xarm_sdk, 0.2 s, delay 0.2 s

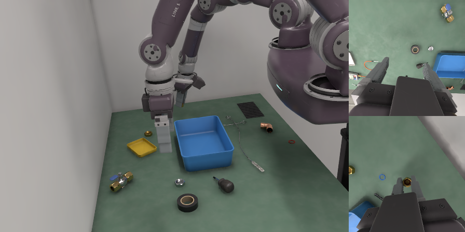R 447 -519 868, 24 -10 -97, -39 -92 0, 24. L 442 154 1071, 0 0 -100, 0 -100 0, 94. Base. Camera 350 881 1476, 8 -90 -43, -99 -4 -10
right.set_servo_cartesian([447.0, -518.8, 868.2, 179.8, -15.0, -23.1])
right.set_gripper_position(214)
left.set_servo_cartesian([441.8, 154.1, 1071.1, -179.9, 0.1, 0.0])
left.set_gripper_position(850)
base.move(0.0, 0.0, 0.0)

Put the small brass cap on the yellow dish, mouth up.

right.set_servo_cartesian([491.2, -435.1, 868.5, 180.3, -14.6, -12.7])
right.set_gripper_position(171)
left.set_servo_cartesian([442.6, 154.5, 1070.8, -180.0, 0.1, 0.0])
base.move(0.1, 0.1, 0.0)
